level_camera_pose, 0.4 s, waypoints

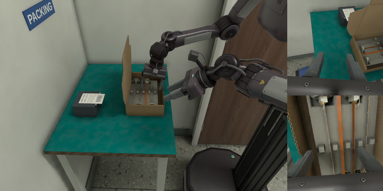R 33 605 815, -18 98 1, -98 -18 4, 89. L 86 415 517, -74 63 23, 31 1 95, 44. Base. Camera 685, -1 64 77, 100 1 0
R508651454482598501402482504089 L522604379426563523531501595044 B500500500

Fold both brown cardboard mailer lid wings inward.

R507632454481598503402481492081 L512609385435562544559503581041
